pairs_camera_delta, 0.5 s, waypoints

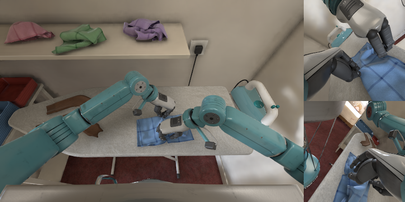R 64 143 536, -1 58 81, -99 -9 6, 13, tips 14 32 123, 22 61 126, 2 60 126. L 54 62 600, 0 59 81, -100 5 -3, 0, tips 16 -33 124, 21 -47 124, 5 -44 124. Base. Head 0 54. Camera 1457, 0 -58 -81

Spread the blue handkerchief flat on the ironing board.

R: position x=+9 y=-4 z=-2 rotation rx=-0.1 ry=+12.5 rz=+17.6 grip=+19 thumb thumb_x=+1 thumb_y=-9 thumb_z=+1 index index_x=-1 index_y=+9 index_z=+0 middle middle_x=+1 middle_y=+10 middle_z=+0 | L: position x=+0 y=+2 z=+5 rotation rx=-0.9 ry=+0.0 rz=+0.0 thumb thumb_x=+3 thumb_y=-31 thumb_z=-13 index index_x=-2 index_y=+19 index_z=-10 middle middle_x=+0 middle_y=+8 middle_z=-5
